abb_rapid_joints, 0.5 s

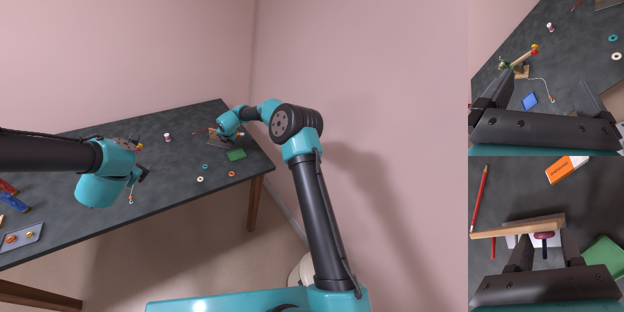R joints -9 63 64 139 -33 60, 823 -36 54, 48 2 -88, -38 -90 -22, 44. L joints -9 5 138 46 -33 84, 486 282 264, 86 9 -50, -27 -75 -61, 94. Camera 51 -7 703, 70 -6 -71, -9 -100 0
T_ROB_R: MoveAbsJ [-8.8,63.0,63.6,138.9,-32.7,60.4], vmax, fine, tool0;
T_ROB_R: g_MoveTo 43.8;
T_ROB_L: MoveAbsJ [-9.3,5.4,137.6,46.1,-33.3,84.4], vmax, fine, tool0;
T_ROB_L: g_MoveTo 94.0;

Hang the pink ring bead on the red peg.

T_ROB_R: MoveAbsJ [-8.9,63.0,63.5,138.7,-32.9,60.9], vmax, fine, tool0;
T_ROB_R: g_MoveTo 0.0;
